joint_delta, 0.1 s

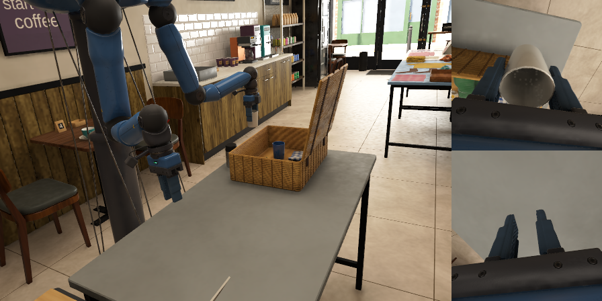R joints 39 -12 125 3 -105 -98, 316 -395 1011, 13 -5 -99, -85 50 -14, 29. L joints 47 12 94 0 -105 -62, 368 530 984, 0 1 -100, 26 97 1, 59. Torso joints 841. Base. Camera 714 -1187 1451, -26 90 -34, 96 25 -7

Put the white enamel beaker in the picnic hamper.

R500501499500500500500 L458504516500479541497 B500500500
